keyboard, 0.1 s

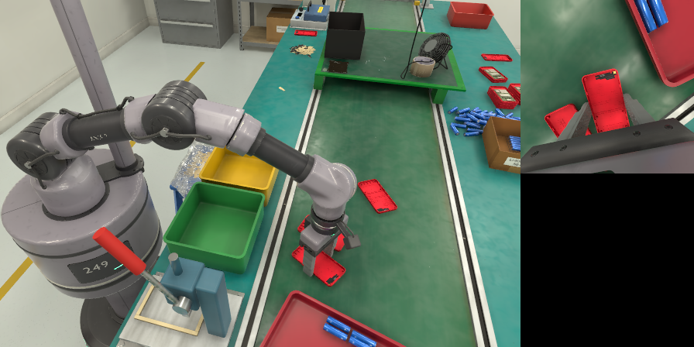R 133 723 458, 0 100 0, -73 0 -69, 64. Camera 736, -1 68 73, 100 1 0

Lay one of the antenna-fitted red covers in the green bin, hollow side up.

> x10
